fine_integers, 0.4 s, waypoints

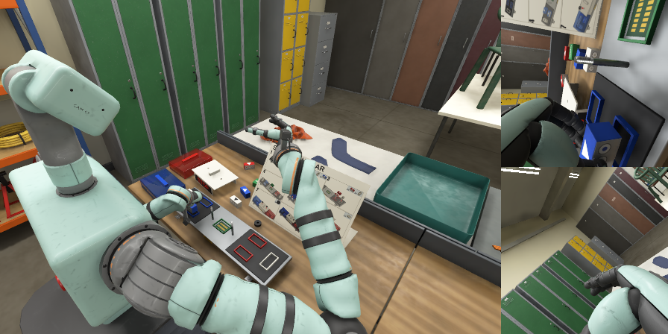R 413 -110 517, -5 99 12, 100 6 -4, 81, tips 13 -10 103, 18 89 104, 3 90 105. L 341 199 88, 0 58 -82, -100 0 0, 21, tips 13 -19 104, 18 -53 105, 3 -53 105. Base. Camera -43 -507 806, 59 57 -57, 69 -73 -1
41296,-10999,51655,-10995,-11103,-11872,8060,1260,-1034,10330,1784,8897,10428,338,8962,10529,34112,19916,8765,-18695,18684,5962,2129,1254,-1905,10430,1779,-5287,10550,347,-5301,10533,0,0,0

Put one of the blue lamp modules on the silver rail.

41226,-11041,51695,-10990,-11116,-11882,8060,1258,-1031,10331,1784,8896,10429,337,8961,10529,34122,19891,8567,-18666,18884,5520,672,1372,-3244,10105,1699,-4479,10259,367,-4808,10344,-6,-15,-1
